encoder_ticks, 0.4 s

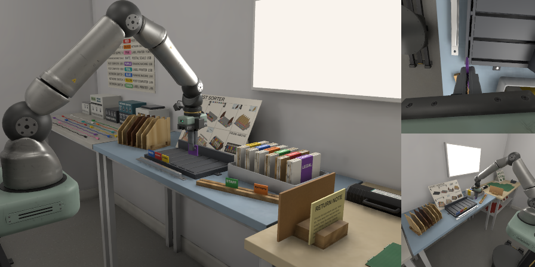R joints 14 39 23 95 -19 50 -84, 591 24 920, 0 0 -100, 98 18 0, 3. Torso joints 527. Base. Camera -142 -975 1238, 60 77 -21, 79 -61 0
2206,2494,2309,3130,1833,2611,1096,3,527,0,0,2048

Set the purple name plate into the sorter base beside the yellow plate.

2074,2516,2288,3105,1840,2610,1275,0,527,0,0,2048
